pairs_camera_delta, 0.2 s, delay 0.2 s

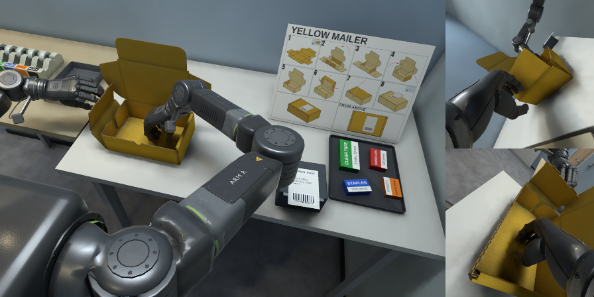R -190 -26 916, -1 64 77, -97 -21 16, 23, tips 15 28 124, 21 66 125, 4 66 125, -13 66 122, -28 68 109. L -386 -134 913, 63 28 72, -77 25 58, 33, tips 15 -22 124, 21 -70 125, 4 -71 126, -12 -72 122, -28 -74 109. Base. Camera 712, 3 -64 -77

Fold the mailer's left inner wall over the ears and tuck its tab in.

R: position x=+1 y=+5 z=+3 rotation rx=-0.2 ry=+0.4 rz=-0.5 grip=+1 thumb thumb_x=+0 thumb_y=+0 thumb_z=+0 index index_x=+0 index_y=+2 index_z=+2 middle middle_x=+0 middle_y=+0 middle_z=+0 ring ring_x=+0 ring_y=+1 ring_z=+0 little little_x=+0 little_y=+0 little_z=+0 | L: position x=+40 y=+7 z=-4 rotation rx=+4.2 ry=+0.8 rz=-5.2 grip=+1 thumb thumb_x=+0 thumb_y=+0 thumb_z=+0 index index_x=+0 index_y=-1 index_z=+0 middle middle_x=+0 middle_y=+0 middle_z=-1 ring ring_x=+0 ring_y=-1 ring_z=+0 little little_x=+0 little_y=-1 little_z=+0 | base forward=+0 left=+0 turn_left=+0.0
